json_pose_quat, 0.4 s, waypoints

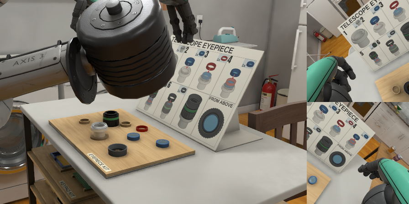R 517 -146 313, 0 0 -100, 100 0 0, 96, tips 15 -12 123, 21 106 124, 4 106 125, -13 107 122, -28 104 102. L 546 233 289, 0 0 -100, -100 0 0, 36, tips 16 -10 118, 16 -79 110, 6 -44 74, -10 -40 66, -21 -39 59. Camera 44 -739 398, 59 76 -29, 80 -60 3
{"right": {"position": [0.517, -0.146, 0.313], "rotation": [0.000, -0.707, -0.707, 0.000], "gripper": 0.096, "thumb": [0.015, -0.012, 0.123], "index": [0.021, 0.106, 0.124], "middle": [0.004, 0.106, 0.125], "ring": [-0.013, 0.107, 0.122], "little": [-0.028, 0.104, 0.102]}, "left": {"position": [0.546, 0.233, 0.289], "rotation": [0.000, 0.707, -0.707, -0.001], "gripper": 0.036, "thumb": [0.016, -0.010, 0.118], "index": [0.016, -0.079, 0.110], "middle": [0.006, -0.044, 0.074], "ring": [-0.010, -0.040, 0.066], "little": [-0.021, -0.039, 0.059]}}

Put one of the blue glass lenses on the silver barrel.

{"right": {"position": [0.516, -0.146, 0.313]}, "left": {"position": [0.561, 0.153, 0.230], "rotation": [0.000, 0.707, -0.707, 0.000], "gripper": 0.025, "thumb": [0.015, -0.016, 0.108], "index": [0.016, -0.077, 0.107], "middle": [0.006, -0.044, 0.075], "ring": [-0.009, -0.040, 0.066], "little": [-0.021, -0.039, 0.060]}}
